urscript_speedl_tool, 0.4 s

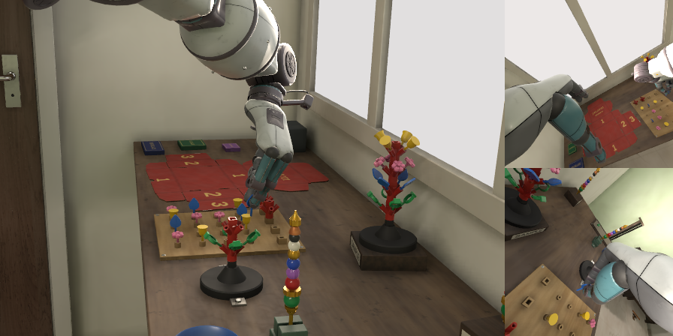R 10 359 1081, -34 94 -6, 26 4 -96, 0, tips 21 47 152, 26 64 155, 9 55 84. L -212 -73 1424, 0 100 0, -97 0 -24, 119, tips 22 14 152, 30 -130 154, 6 -130 154. Camera 463, 1 27 96, 100 -2 0

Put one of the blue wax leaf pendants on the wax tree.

speedl(in_tool([-0.042, 0.130, -0.040, 0.25, -0.13, -0.61]), a=5) # right
rq_move(255) # right
set_thumb([0.000, 0.000, 0.000]) # right
set_index([0.000, 0.000, 0.000]) # right
set_middle([0.000, 0.000, -0.008]) # right
speedl(in_tool([0.000, 0.000, 0.000, 0.00, 0.00, 0.00]), a=5) # left
rq_move(0) # left
set_thumb([0.000, 0.000, 0.000]) # left
set_index([0.000, 0.000, 0.000]) # left
set_middle([0.000, 0.000, 0.000]) # left
